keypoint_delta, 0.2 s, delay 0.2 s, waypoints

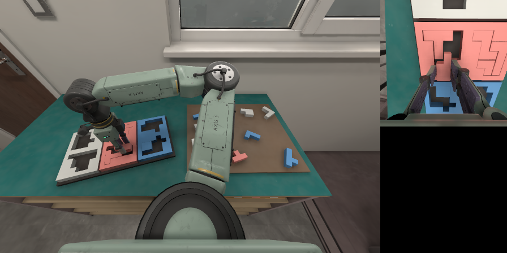R -276 448 271, -1 100 -1, -27 0 96, 31. Base. Head 0 50. Camera 517, 0 77 64, 100 0 0

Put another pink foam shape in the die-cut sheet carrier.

R502515498498501506501500497 B500500500 E501500
